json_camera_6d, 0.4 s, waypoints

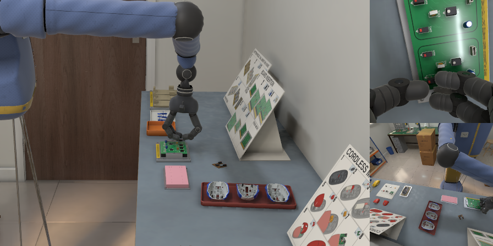R -14 62 2373, -7 96 28, -98 -12 13, 3, tips 0 -14 158, 15 14 160, -15 8 159. Base. Camera 1554, 2 -96 -29
{"arm": {"position": [-0.014, 0.062, 2.373], "rotation": [-0.158, 0.265, -0.951, -0.985, -0.115, 0.132], "gripper": 0.003, "thumb": [0.000, -0.014, 0.158], "index": [0.015, 0.014, 0.160], "middle": [-0.015, 0.008, 0.159]}, "base": [0.000, 0.000, 0.000]}

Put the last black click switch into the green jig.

{"arm": {"position": [-0.014, 0.064, 2.373], "rotation": [-0.158, 0.267, -0.951, -0.985, -0.114, 0.131], "gripper": 0.000, "thumb": [0.000, -0.012, 0.156], "index": [0.015, 0.010, 0.158], "middle": [-0.015, 0.008, 0.159]}, "base": [0.000, 0.000, 0.000]}
